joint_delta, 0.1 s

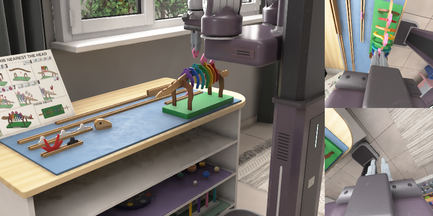R joints 71 -10 52 109 0 29 -43, 144 -440 1008, 0 0 -100, -47 -88 0, 16. L joints -38 14 36 98 0 31 -52, 343 -34 998, 1 -1 -100, -100 0 -1, 5. Torso joints 780. Base. Camera -695 1237 1280, 66 -68 -31, -72 -69 -2

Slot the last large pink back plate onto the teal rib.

R500500500500500499500500 L511479518535500479488495 B500500500
